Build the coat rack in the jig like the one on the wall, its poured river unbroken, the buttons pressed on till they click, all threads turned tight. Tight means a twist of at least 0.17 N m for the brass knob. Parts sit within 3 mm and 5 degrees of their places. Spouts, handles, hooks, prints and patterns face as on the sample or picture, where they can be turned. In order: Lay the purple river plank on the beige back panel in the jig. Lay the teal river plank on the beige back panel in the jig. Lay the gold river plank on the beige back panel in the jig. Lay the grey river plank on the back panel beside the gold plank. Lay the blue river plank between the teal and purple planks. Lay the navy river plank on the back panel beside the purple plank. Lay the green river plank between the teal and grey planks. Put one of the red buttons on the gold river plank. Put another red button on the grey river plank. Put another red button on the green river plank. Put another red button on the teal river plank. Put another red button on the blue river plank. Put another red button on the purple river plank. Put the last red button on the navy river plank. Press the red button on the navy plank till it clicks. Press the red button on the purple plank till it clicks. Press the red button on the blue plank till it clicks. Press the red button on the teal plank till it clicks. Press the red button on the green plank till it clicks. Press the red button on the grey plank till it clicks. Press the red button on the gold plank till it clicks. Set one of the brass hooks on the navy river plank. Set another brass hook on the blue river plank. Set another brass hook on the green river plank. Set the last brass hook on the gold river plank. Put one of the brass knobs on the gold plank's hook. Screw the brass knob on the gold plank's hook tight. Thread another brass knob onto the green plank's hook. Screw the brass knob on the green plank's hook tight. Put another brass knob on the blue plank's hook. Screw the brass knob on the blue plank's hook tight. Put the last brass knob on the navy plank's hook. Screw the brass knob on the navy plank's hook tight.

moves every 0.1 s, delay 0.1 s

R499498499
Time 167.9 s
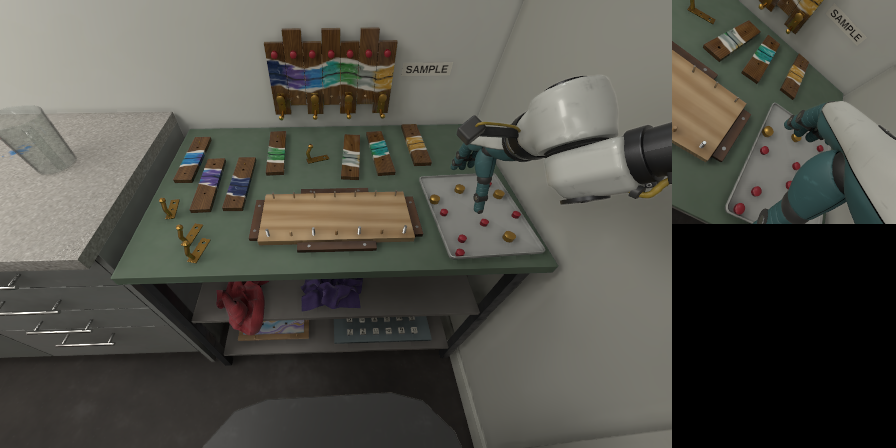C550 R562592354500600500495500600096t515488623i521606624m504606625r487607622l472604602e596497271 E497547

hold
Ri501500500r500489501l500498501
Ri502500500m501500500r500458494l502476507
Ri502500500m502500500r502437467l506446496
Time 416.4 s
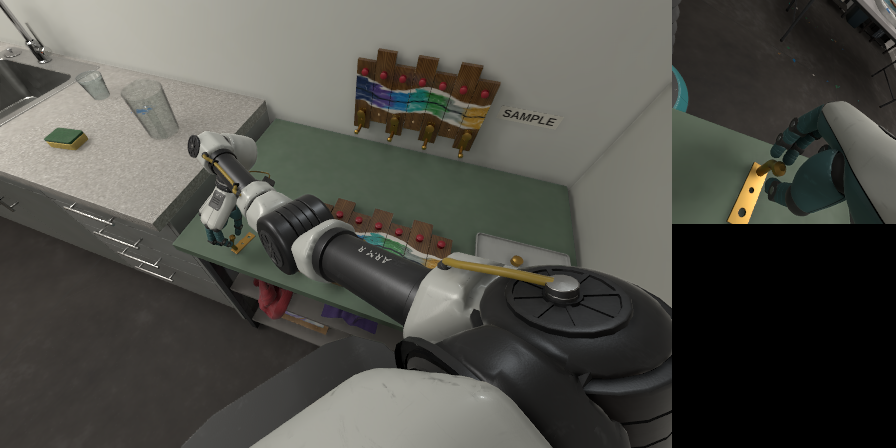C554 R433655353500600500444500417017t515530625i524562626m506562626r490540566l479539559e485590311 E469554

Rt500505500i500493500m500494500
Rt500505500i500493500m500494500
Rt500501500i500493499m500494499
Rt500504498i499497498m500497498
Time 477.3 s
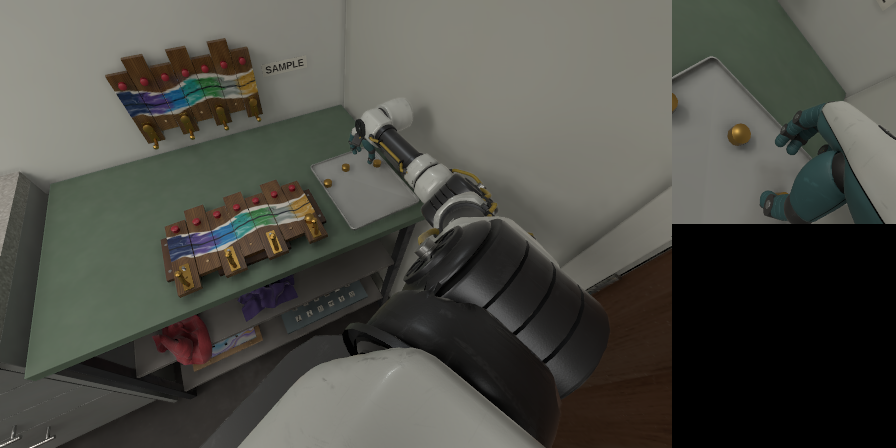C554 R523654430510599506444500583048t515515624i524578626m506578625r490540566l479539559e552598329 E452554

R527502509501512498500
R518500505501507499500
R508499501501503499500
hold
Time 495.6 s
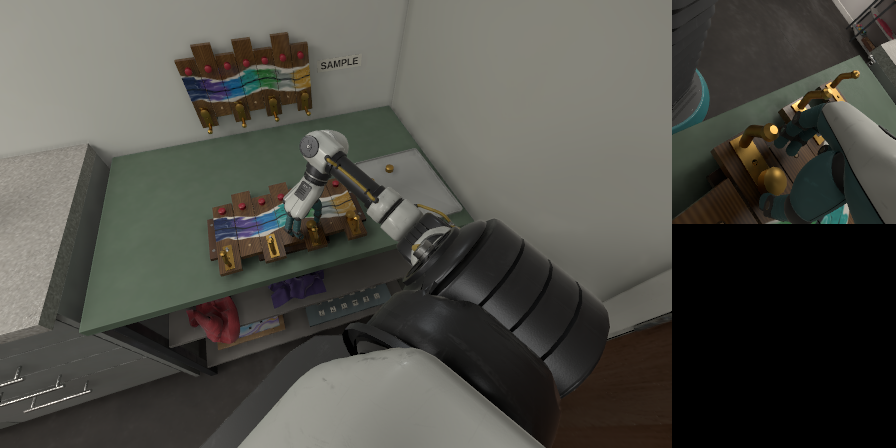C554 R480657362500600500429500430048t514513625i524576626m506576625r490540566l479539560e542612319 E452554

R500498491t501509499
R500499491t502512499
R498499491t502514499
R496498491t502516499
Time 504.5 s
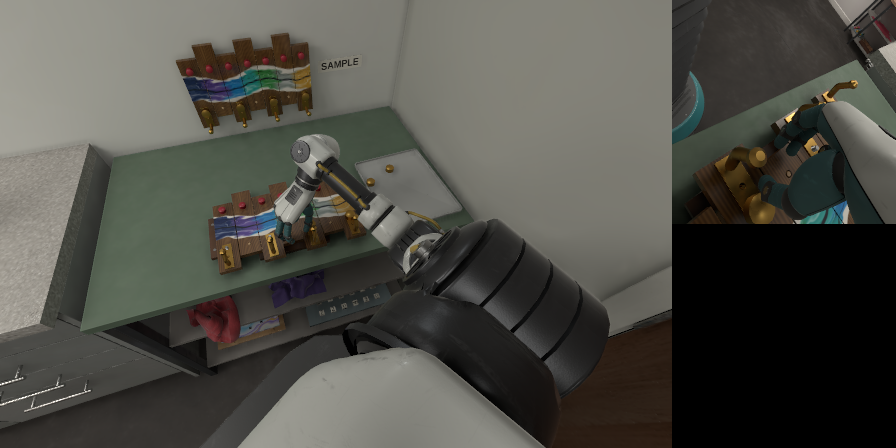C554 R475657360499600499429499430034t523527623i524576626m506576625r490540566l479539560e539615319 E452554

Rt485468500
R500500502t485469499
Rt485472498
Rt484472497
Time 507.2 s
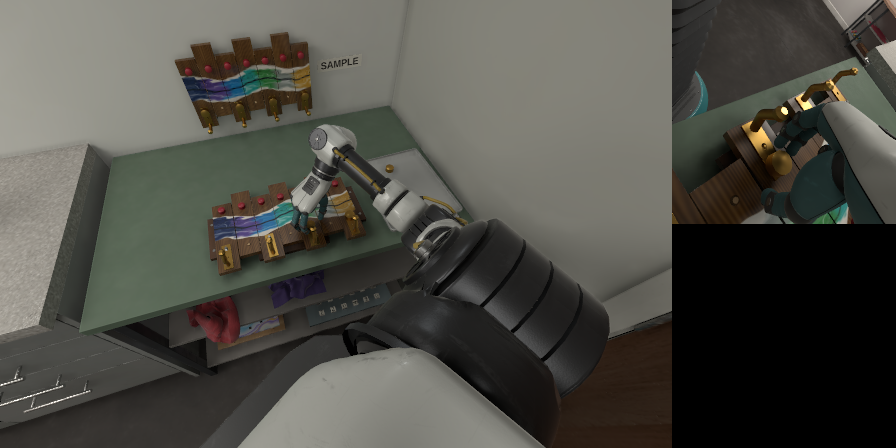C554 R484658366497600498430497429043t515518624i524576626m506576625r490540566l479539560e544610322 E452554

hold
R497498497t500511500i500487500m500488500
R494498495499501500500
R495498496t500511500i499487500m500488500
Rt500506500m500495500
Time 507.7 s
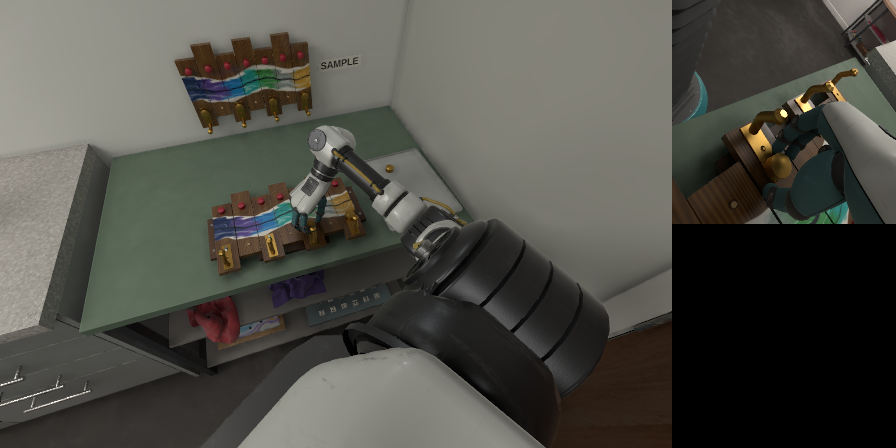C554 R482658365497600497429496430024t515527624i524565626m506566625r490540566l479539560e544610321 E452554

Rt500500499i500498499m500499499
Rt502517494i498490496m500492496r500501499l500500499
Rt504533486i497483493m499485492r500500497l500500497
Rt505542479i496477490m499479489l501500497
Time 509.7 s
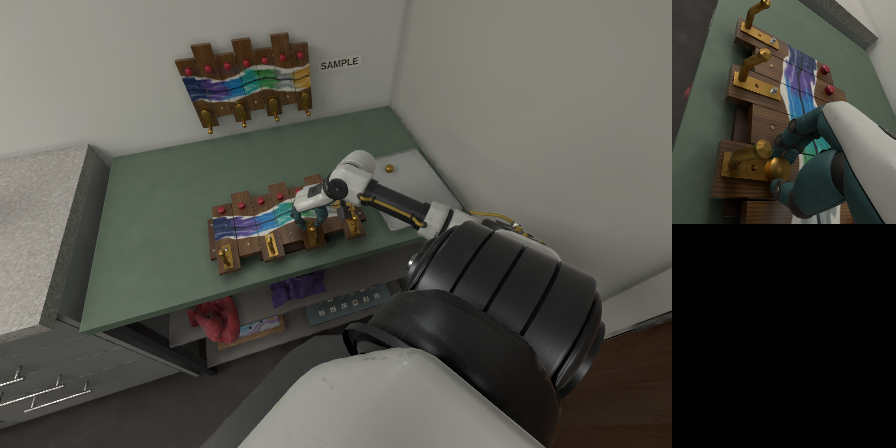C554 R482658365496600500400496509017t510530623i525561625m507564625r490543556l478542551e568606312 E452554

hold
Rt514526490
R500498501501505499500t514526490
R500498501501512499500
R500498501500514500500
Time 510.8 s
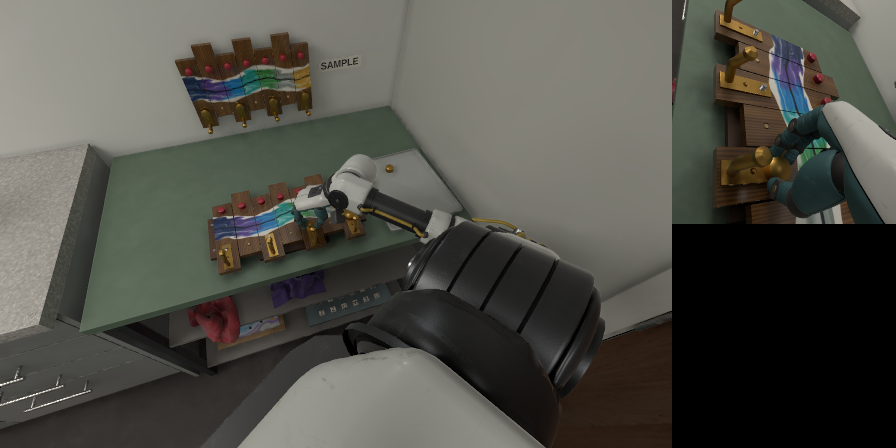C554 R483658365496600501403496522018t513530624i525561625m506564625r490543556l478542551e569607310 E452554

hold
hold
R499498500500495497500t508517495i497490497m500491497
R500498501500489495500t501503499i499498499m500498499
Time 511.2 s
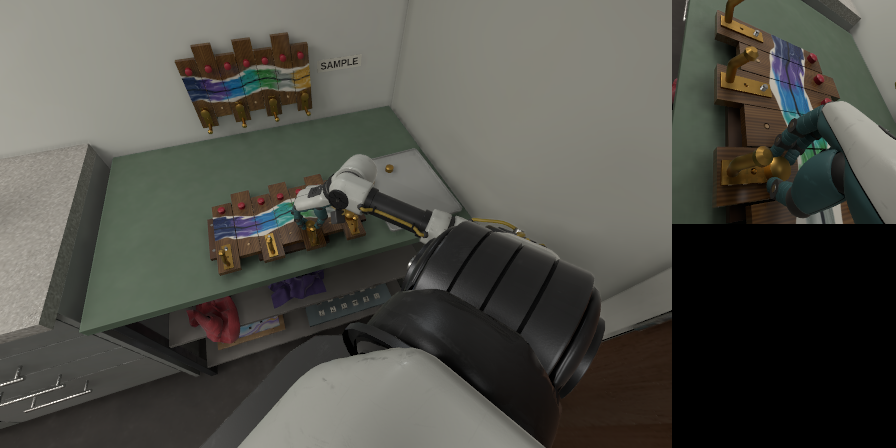C554 R482657365497600500402497519018t514529624i525561626m505564625r490543556l478542551e568607310 E452554

R500497501500486496500t500498500i500502500m500502500
R500496501500488498500t499497500i500503500m500504500
R500490500500492499500t499493500i500509500m500507500r500499501l500499501
R500485500t500486500i499517499m500512500r500500503l500500503
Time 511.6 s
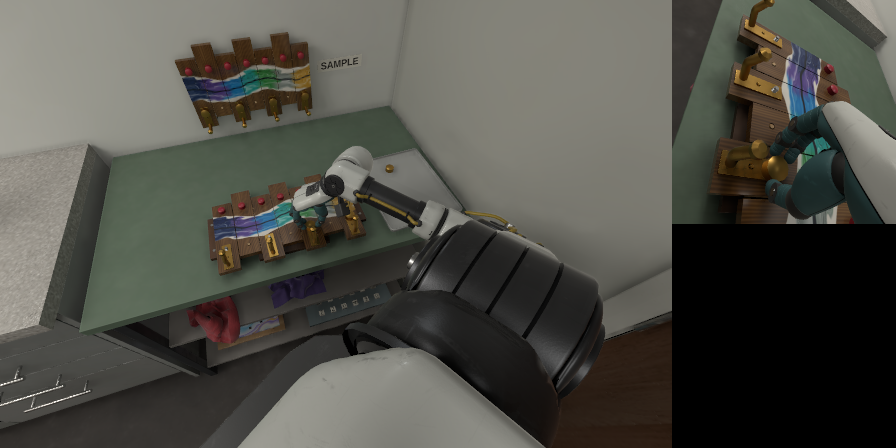C554 R483656365500600500400500503027t514525624i525567626m505569625r490543556l478542551e566606314 E452554

R501478505500501500500t501489500i499514499m501509500r500499504l500499504
R503475512500504500500t501494501i499506500r500499503l501497504
R508482527500509500500t501499500r500498506l501498504
R514492541500513500500l501499503
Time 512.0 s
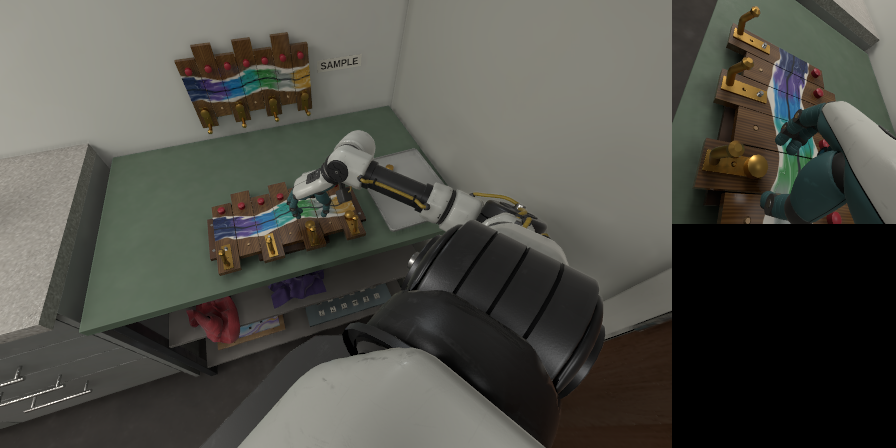C554 R484648369500600500400500507048t514515624i524579625m506577625r490542560l478539556e568600318 E452554

R518499547500515500500r500499504
R521502547500516500500r500500502l500500502
R524504545501516500500
R527504543501516500500r500500501
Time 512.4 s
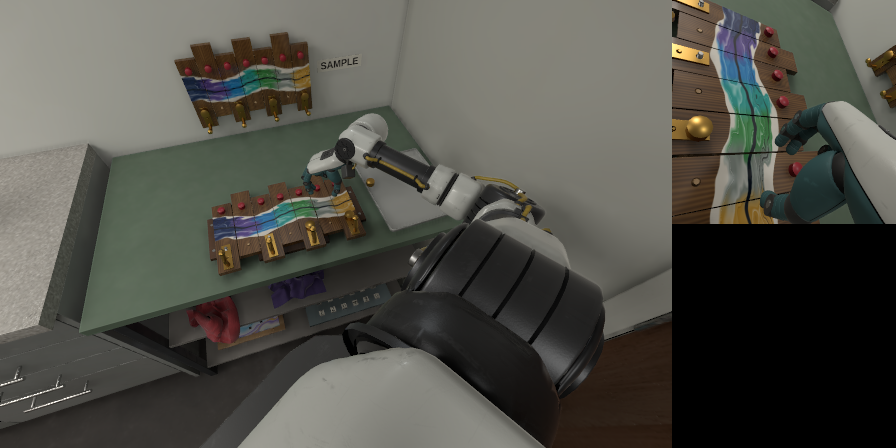C554 R492648389500600499404500529047t515515624i524578626m506578625r490540565l478539559e567596322 E452554

R531504541501516499500
R533504538500516499500
R535503536501517500500
R537503533501517500500
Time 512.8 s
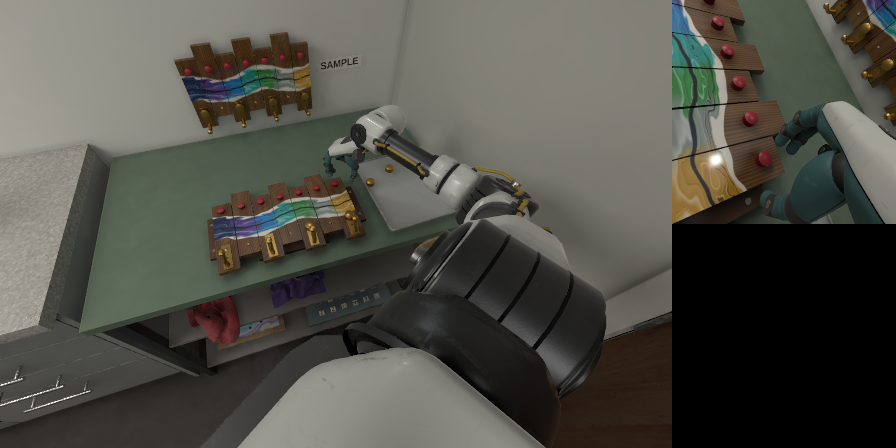C554 R505651406500600499414500550047t515515624i524578626m506578625r490540566l478539559e565594325 E452554

R541503530501516499500
R543504528500516499500
R544503525501516500500
R545503522501516500500
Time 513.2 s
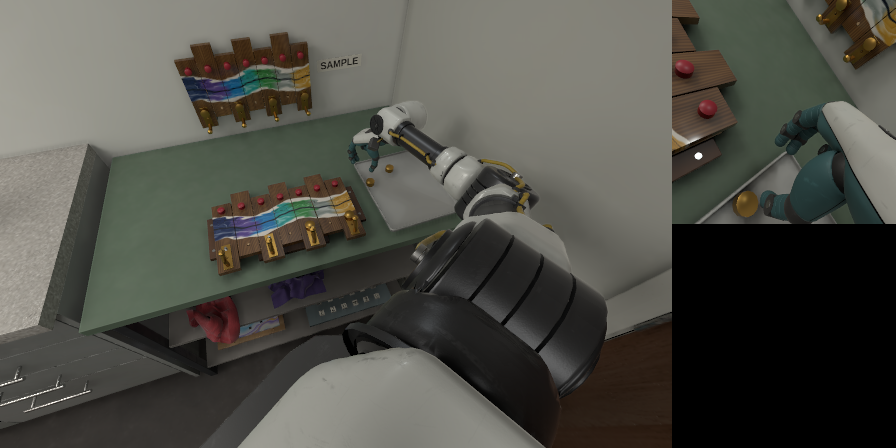C554 R522653419500600499428500569047t515515624i524578626m506578625r490540566l478539559e564592328 E452554

R543502517501514500500
R536502513500512500500
R529501508500509499500
R520500505500506499500
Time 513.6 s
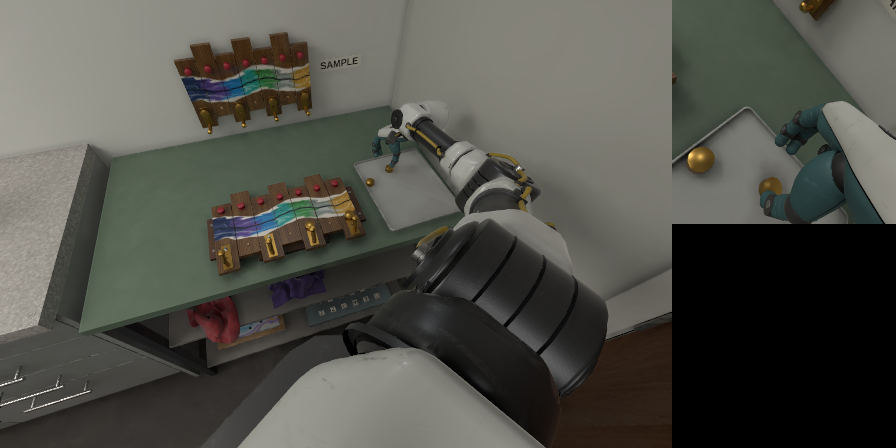C554 R541655427500600500444500583047t515515624i524578626m506578625r490540566l478539559e564589330 E452554

R510498502501503499500
R502498499
hold
hold
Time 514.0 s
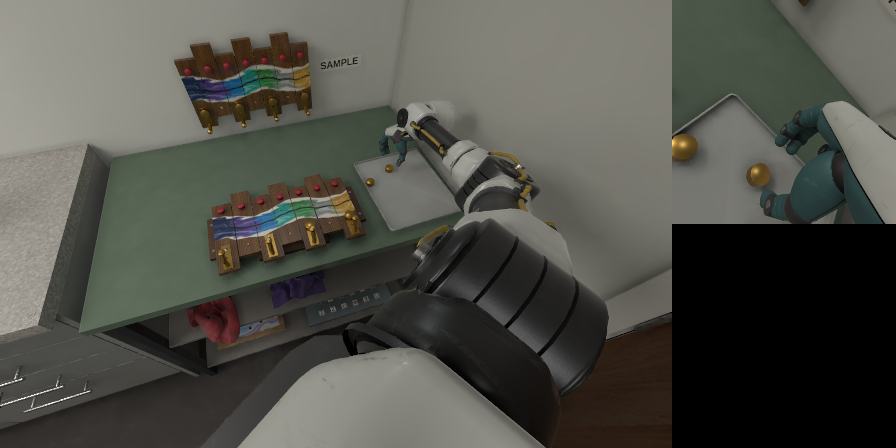C554 R544655428500600500446500584047t515515624i524578626m506578625r490540566l478539559e564588330 E452554

hold
hold
hold
R498497497
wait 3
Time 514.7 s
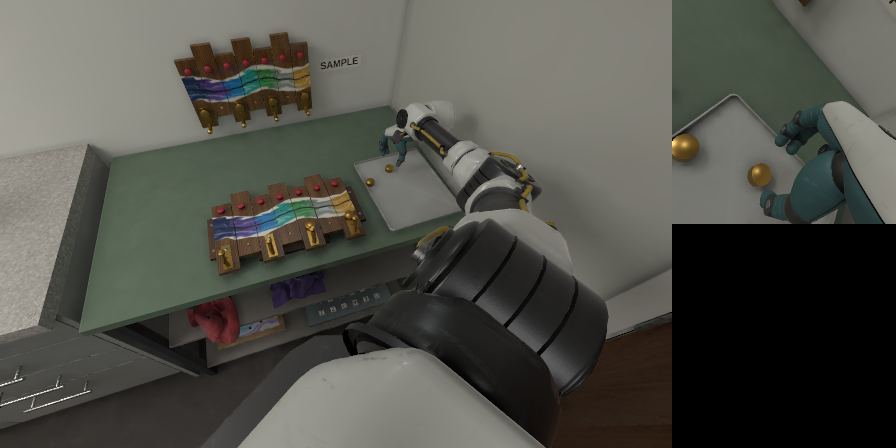C554 R543655428500600500446500584047t515515624i524578626m506578625r490540566l478539559e564588330 E452554

R500505499t500505501i500494500m500495500
R500514499
R499519498t500505500i500494500m500495500
R498517498500501500500t500505500i500494500m500495500
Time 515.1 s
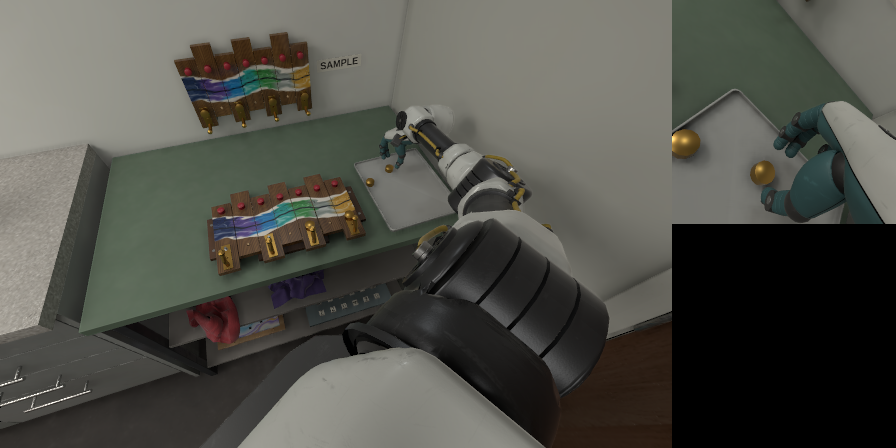C554 R543659428500600500446500584039t515519625i524573626m506573625r490540566l478539559e561590330 E452554

R499512498t500505500i500494500m500495500
R499508497500500500500t500505500i500493500m500495500
R499503497t500506500i500493500m500495500
Rt500506500i500493500m500495500
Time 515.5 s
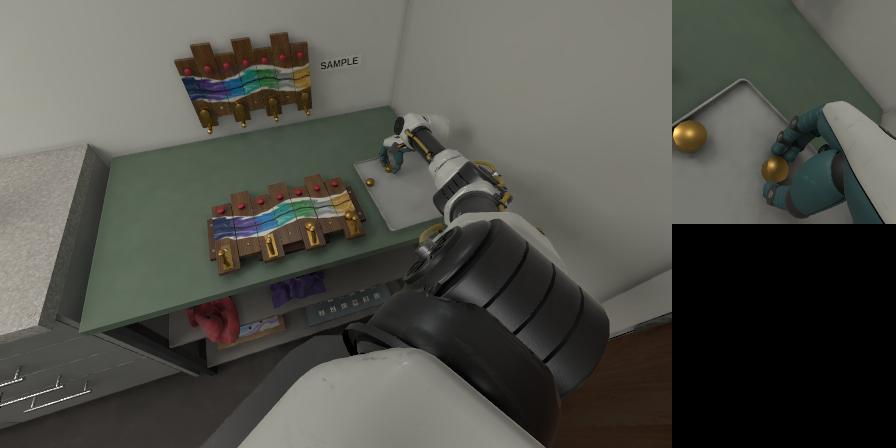C554 R543665428500600500446500584024t515526625i524564626m506566626r490540566l478539559e556593332 E452554

Rt500503500i500493500m500495500
Rt500500499i499498499m500494499
Rt501506498i499496498m500498499
Rt501513497i499495498m500499499r500500498l501500498
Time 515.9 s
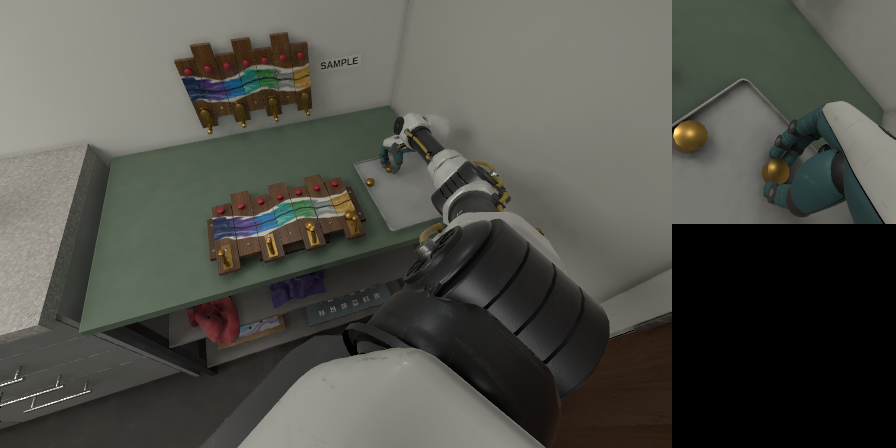C554 R543665428500600500446500584022t515525625i524562626m506562626r490540566l478539559e555593332 E452554

Rt501515497i499494499m500498499r500500497
Rm500496498r500500497l501501497
Ri498493498r500500497
Ri499492497r500500497l501500498
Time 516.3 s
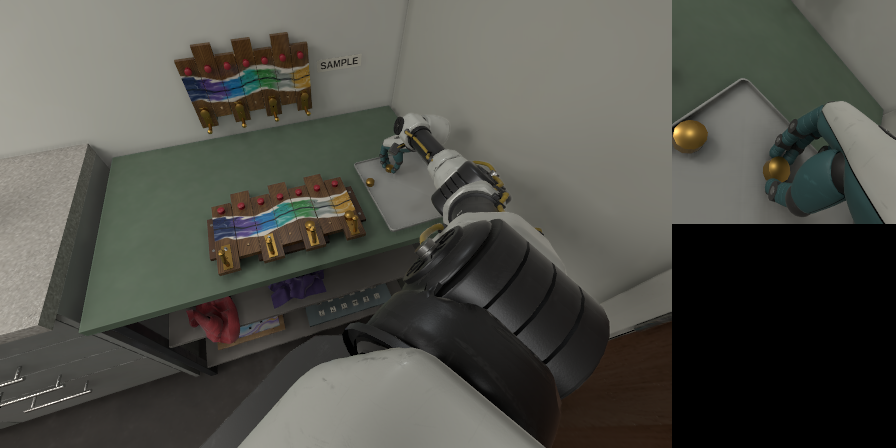C554 R543665428500600500446500584020t514528625i524562626m507564625r490540563l479540557e555593332 E452554

Rr500500497l500500498
R499496498
R499493497t502512497i498493498r500501497l500500498
R496487494500499500500
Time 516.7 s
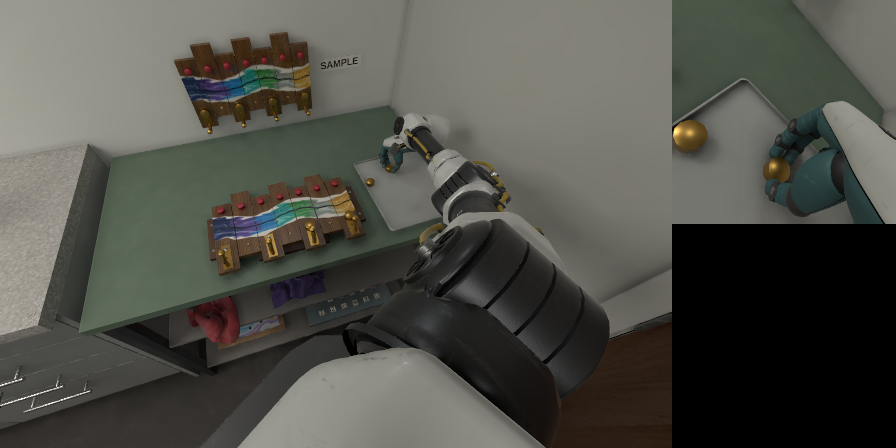C554 R543664428500600500446500584020t514528625i525562626m507564625r490540560l479540554e556593331 E452554

R488480488500498500500r500501497l500501498
R477477480500496500500
R467480472500494500500t502513497m499495498r500501498l500501498
R461485466500492500500i499492498l500501499
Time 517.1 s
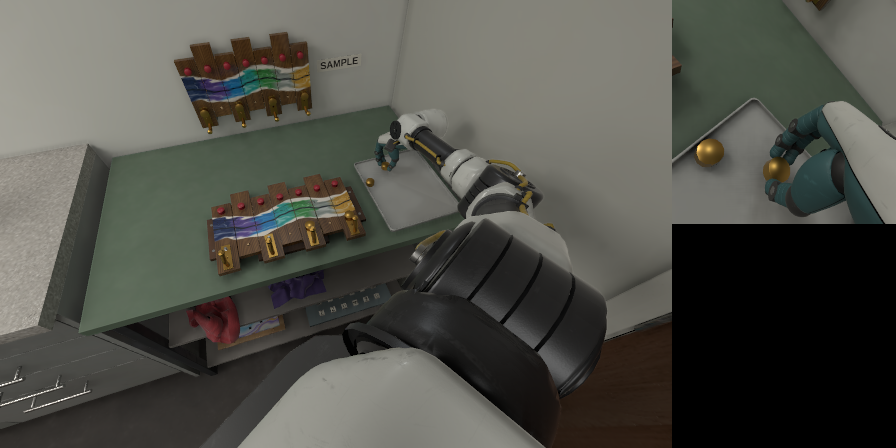C554 R535657421500600500442500581020t514528625i524562626m506563625r490542557l478541552e569589326 E452554

R459488465500492500500r499501499l500501499
R458489465500492501500r499501499
R458490466500492501500
R458490466499492500500
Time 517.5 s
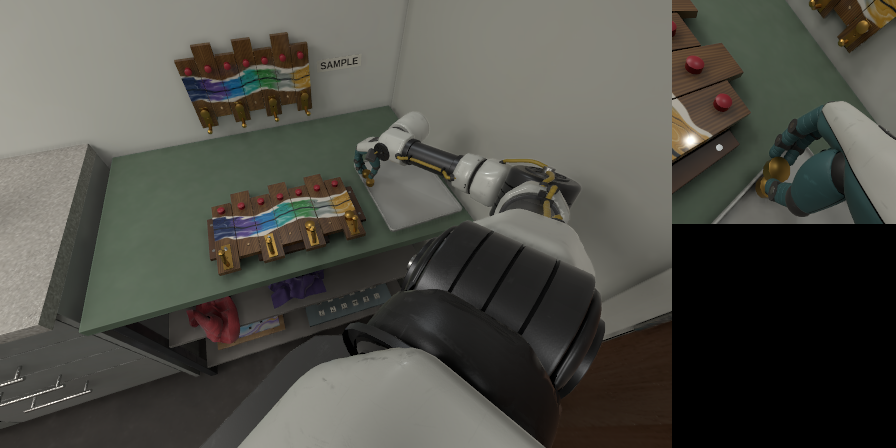C554 R518653407500600501432500574020t515528625i525562626m506563625r490543556l478542551e576586323 E452554

R459490466499492500500
R459491466500492501500
R458494465500492501500
R458496465500492500500
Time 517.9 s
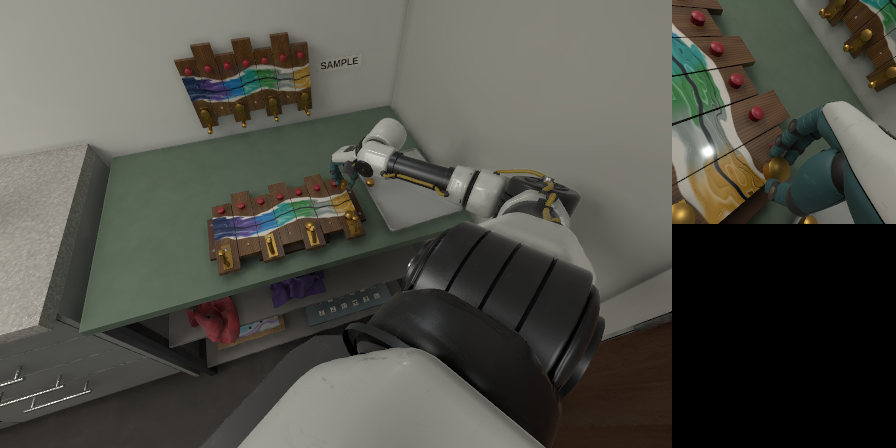C554 R501650393500600500425500566020t515528625i525562626m506563625r490543556l478542551e575592320 E452554

R458496466500492500500
R458496466499492500500
R458496466499491500500
R457496466500491500500
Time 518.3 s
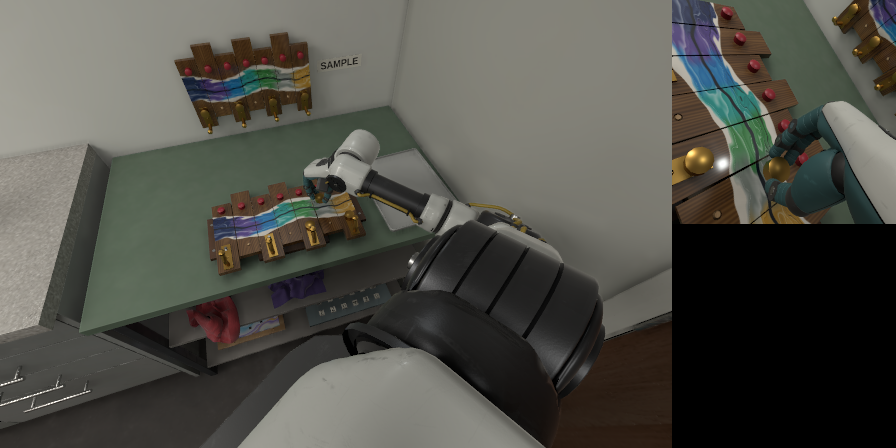C554 R484649379500600500417500556020t515528625i525562626m506563625r490543556l478542551e563608313 E452554

R458497467500492500500
R459497466500492500500
R459496466500492500500
R461498468500493500500
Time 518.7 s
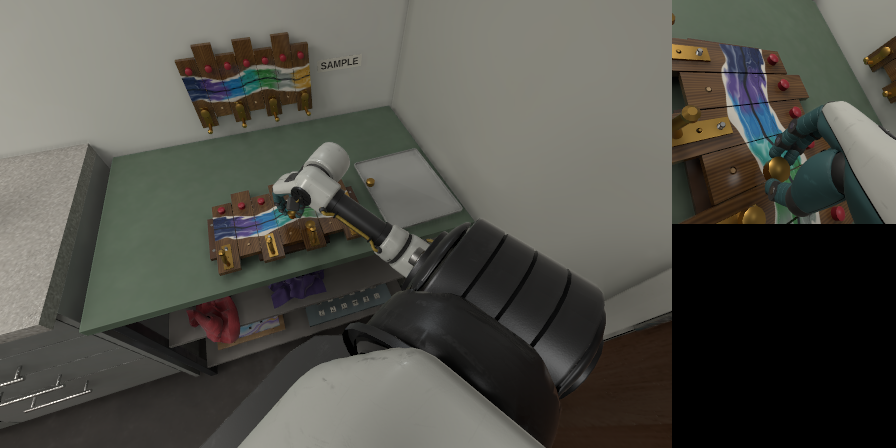C554 R469649367500600500412500547020t515528625i525562626m506563625r490543556l478542551e549620305 E452554

R466503473500494500500
R475508479500495500500
R486511488500497500500
R495509495
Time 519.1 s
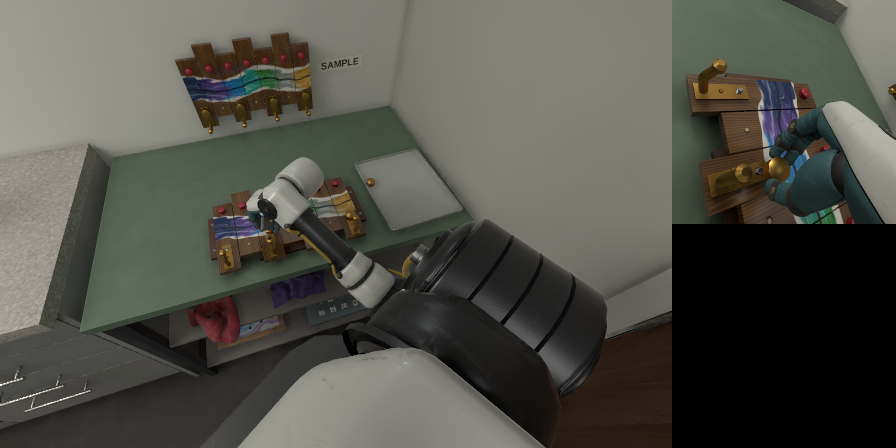C554 R456651357500600500408500540020t515528625i525562626m506563625r490543556l478542551e530628294 E452554

R499504498
hold
hold
hold
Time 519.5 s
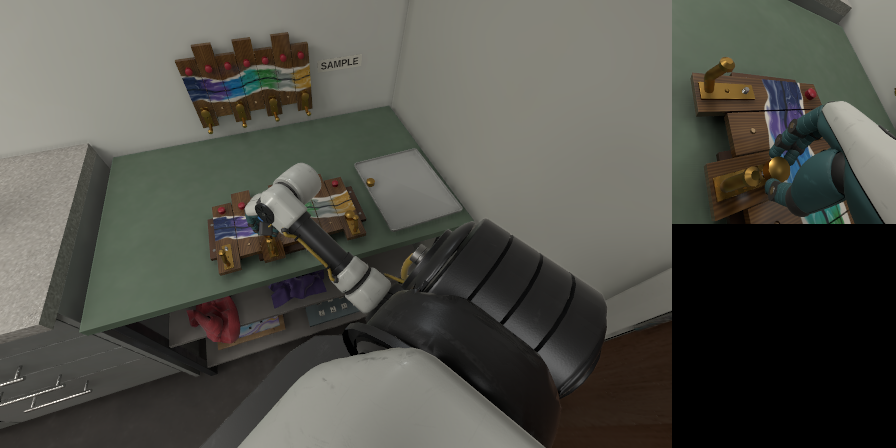C554 R456653357500600500408500539020t515528625i525562626m506563625r490543556l478542551e528629292 E452554

hold
hold
R500499500t503513496i498491497
R500499501
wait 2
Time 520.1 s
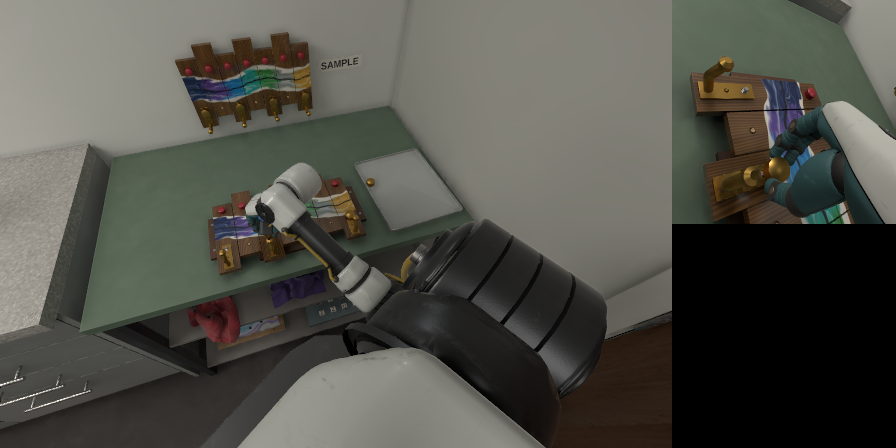C554 R456653357500600500408500539020t515528624i524562626m506563625r490543556l478542551e528629292 E452554

hold
R499501498
R499503497
R499503498
R500501499
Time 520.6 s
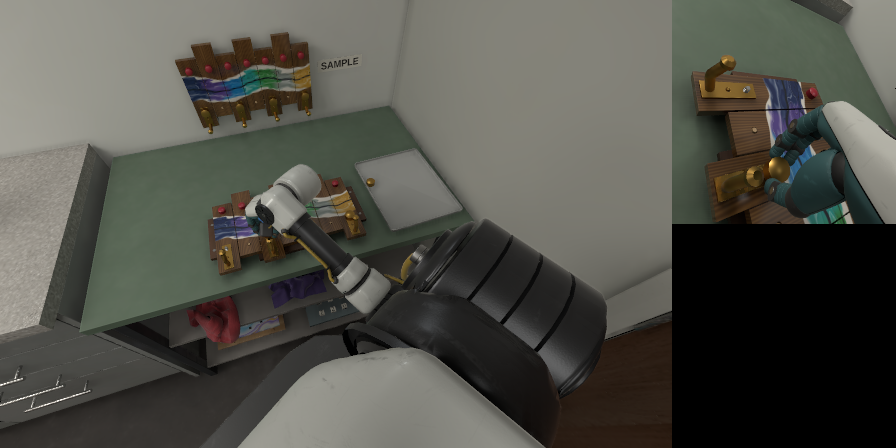C554 R456654357500600500408500539020t515528624i524562626m506563625r490543556l478542551e528629292 E452554

R500501499
R500502499
R499502499
R499501499
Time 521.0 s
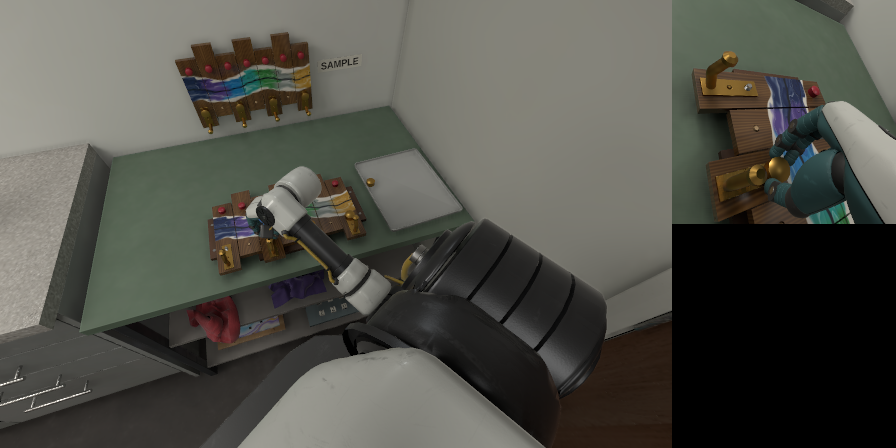C554 R456656357500600500408500539020t515528624i524562626m506563625r490543556l478542551e528629291 E452554

Rt501513497
hold
hold
Rt501507499i499496499m500498500
